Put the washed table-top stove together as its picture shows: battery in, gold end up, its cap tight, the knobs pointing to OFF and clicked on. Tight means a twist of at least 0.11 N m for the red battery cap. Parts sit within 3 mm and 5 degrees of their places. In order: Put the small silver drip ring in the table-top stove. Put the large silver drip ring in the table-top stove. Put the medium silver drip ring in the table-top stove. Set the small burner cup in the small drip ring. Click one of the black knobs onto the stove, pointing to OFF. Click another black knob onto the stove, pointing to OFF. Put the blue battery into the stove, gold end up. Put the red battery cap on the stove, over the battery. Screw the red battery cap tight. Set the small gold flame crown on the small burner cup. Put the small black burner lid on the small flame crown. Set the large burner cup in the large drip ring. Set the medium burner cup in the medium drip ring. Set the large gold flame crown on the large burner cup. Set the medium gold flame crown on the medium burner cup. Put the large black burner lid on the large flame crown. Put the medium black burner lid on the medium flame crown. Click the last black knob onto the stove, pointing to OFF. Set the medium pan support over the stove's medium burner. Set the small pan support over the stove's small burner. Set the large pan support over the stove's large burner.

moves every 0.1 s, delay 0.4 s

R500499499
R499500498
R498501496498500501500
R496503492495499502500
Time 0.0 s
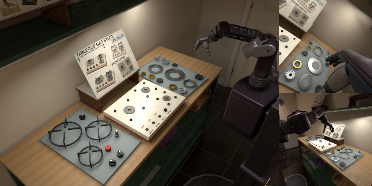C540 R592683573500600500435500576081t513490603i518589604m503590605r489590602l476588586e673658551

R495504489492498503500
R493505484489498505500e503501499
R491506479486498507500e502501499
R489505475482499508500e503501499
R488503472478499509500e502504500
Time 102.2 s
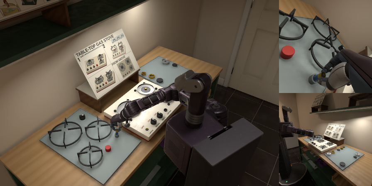C540 R466751476500600500404500529003t513528604i514549605m505537555r492534549l482533544e549703501

R547487527e553487512
R546490527501499499500
R547492527
R547492527
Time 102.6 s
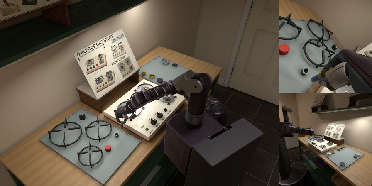C540 R476740482499600500404499529003t513528604i514549605m505537553r492535547l482534543e559696507

R547492527
R547492528
R546492527e552488486
R546496527
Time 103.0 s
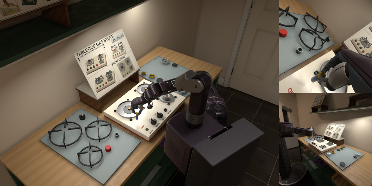C540 R496735494499600501404499529003t513528604i514549605m505538553r491535547l482535543e583691511

R546501527
R540509523
R532516519
R519517512
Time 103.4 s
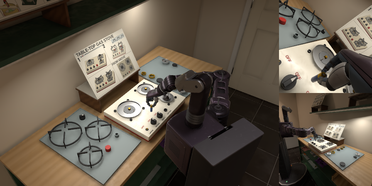C540 R517732507499600501404499528003t513528604i514549605m505538553r491535547l482535543e607687506

R509514505
R502507501
hold
hold
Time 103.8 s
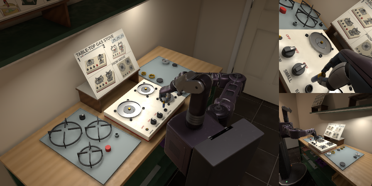C540 R535735518499600501404499528003t513528604i514549605m505538553r491535547l482535543e623687498

hold
hold
hold
R499499499
hold
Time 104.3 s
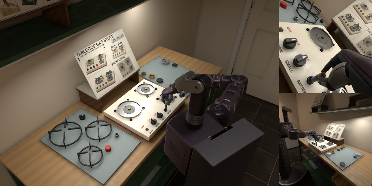C540 R538739519500600501404500529003t513528604i514549605m505538553r491535547l482535543e625688497

Rt503511497r500501500
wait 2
R499501499
R498503498
R498505498
R499505499
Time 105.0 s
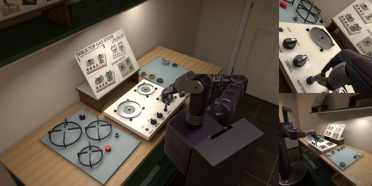C540 R538739519500600501404500529003t514528604i514549605m505538553r491536547l482535543e625688497

R499505499
R499505499
R500506499
R500506499
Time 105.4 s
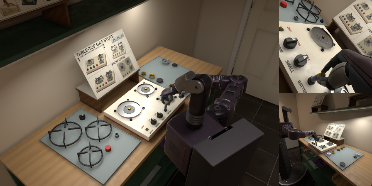C540 R537741519500600501404500529003t515528604i514549605m505538553r491536547l482535543e624689498

R500505499
R499505499
R499505499
R499505499t500511496
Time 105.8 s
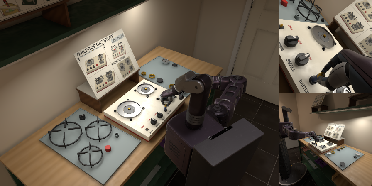C540 R537743519500600501404500529003t515528604i514549605m505538553r491536547l482535543e624690498

R499505499
R500505499
R500505499
R500505499
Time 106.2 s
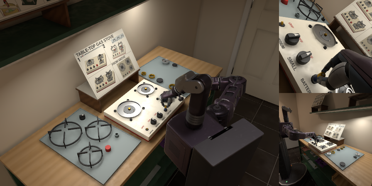C540 R537746519500600501404500529003t515528604i514549605m505538553r491536547l482535543e624690498

R499505499
R499505499
R499505499
R499504499
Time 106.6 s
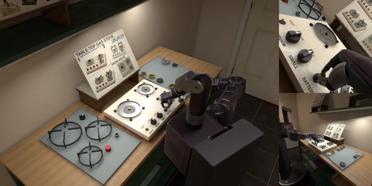C540 R537748519500600501404500529003t514528604i514549605m505538553r491536547l482535543e624691498

hold
hold
Rt501510497i501490497
Rt500505499i500495499
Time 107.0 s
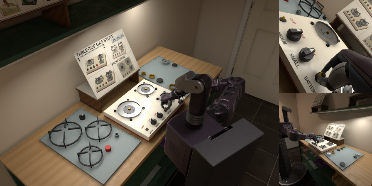C540 R537751519500600501404500529003t514528604i514549605m505538553r491536547l482535543e623692498

Rt500499500i500501500
Rt500498500i500502500
R500500500t500496500i500504500
hold
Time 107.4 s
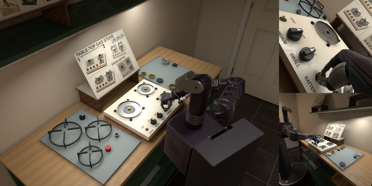C540 R537751519500600501404500529003t514528604i514550605m505538553r491536547l482535543e623692498

Rt500498500m500500501
Ri500502500m500500502r500500501l500499501
Rm500499506r500498505l500498504
R499494499i499502500m500499504r500499504l500499503
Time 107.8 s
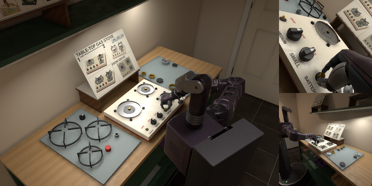C540 R537751519500600501404500529008t513525604i513553605m505538553r491536547l482535543e623692498

R499486499t499499500m500499506r500498504l501499505
R500482499m500500504r500499504
R500480499m500500504r500499504l501499503
R499486499r500501503
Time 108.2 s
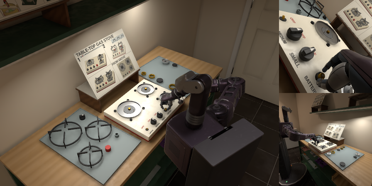C540 R537751519500600501404500529010t513524604i513555605m505537556r492535549l482534545e623692498

R499494499m500500502r500500501l500500501
Rr500500501l500500501
hold
hold
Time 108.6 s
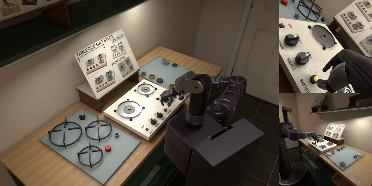C540 R537743519500600501404499529011t512523604i513556606m506536561r492533554l482533549e624690498

Rt500498501i500502501m500500501
Rt500491502i500511502m499500511
Rt500479502i502520501m498513530
R499499499t500472500i505526499m497533540
Rt500475497i505521497m500551531
Ri505514497m501538515
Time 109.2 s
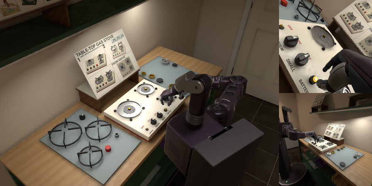C540 R537742519500600501404500529013t512522605i512558606m506536563r492534556l482533550e624690498

Ri504506498m502524502
Rm501510499
hold
hold
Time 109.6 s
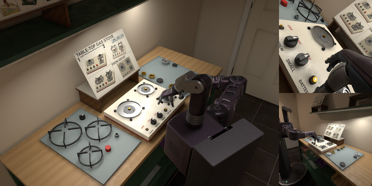C540 R537742519500600501404500529072t512494605i517585606m503573606r492534556l482533550e624690498

hold
hold
hold
R493498494t500513501i500494500m500491500e497497502
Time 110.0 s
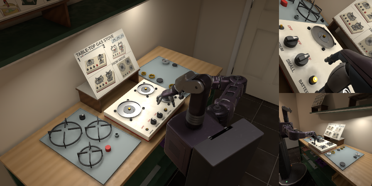C540 R537742519500600501404500529081t512490603i520586605m505589605r492534556l482533550e624690498

R485496488t500517501i500490500m500487500e491496506
R473495478m500488500
R464494470t500512500i500491499m501488500
R458495466i500490500m501488500
R456497465t500505500i500499500m500498500
R457499464t501510499i500498500m500498500r500500499l500500499
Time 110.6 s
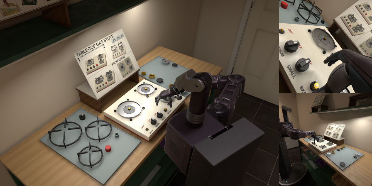C540 R533741516500600501404500529064t512502604i520578606m505580605r492534556l482533550e622689499

R457500463t500501500i500499500m500499500r500501500l501500500
R456500464t500504500i500495500m500495500r500500499l500500499e447508509
R456501464499500501500t500497501r500500501l500500501e445507504
R456502464t500502500i500499500m500499500r500499500l500501500e443508499
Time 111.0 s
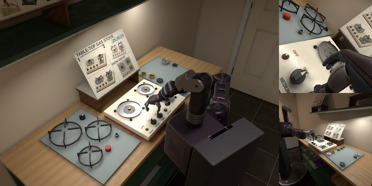C540 R515740501500600501404500529047t512511604i520571606m505570605r492534556l482533550e606692506

R457503464t500497500i500499500m500499500r500500501l500500501e442503495
R458503464t500498500e441489492
R457502464e442484488
R457502463e444487483
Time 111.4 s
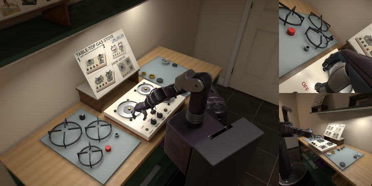C540 R496740485500600500404500529040t513514605i520567606m505567605r492534555l482533550e582696510

R458503464500500500500e447490478
R457504465e451497474
R459505466e456505471
R470512474e470515476
